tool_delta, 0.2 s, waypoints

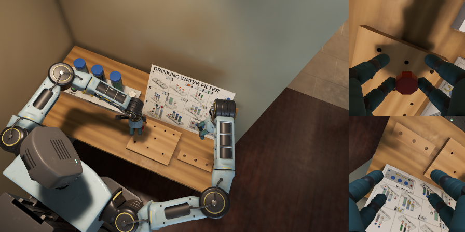R 229 1013 395, 0 100 0, -99 0 -13, 60, tips 19 -38 131, 19 38 131, -19 38 131, -19 -38 131. L -93 1230 494, 0 100 0, 2 0 100, 44, tips 18 30 131, 19 -30 131, -19 -22 131, -19 22 131. Base. Camera 1322, 7 91 42, 100 -8 0

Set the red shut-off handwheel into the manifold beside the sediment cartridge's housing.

R500501500500500500499t500500500i500500500m500500500r500499500 L499500429500501499499t500500500i500500500m500517494r500483494 B500500500
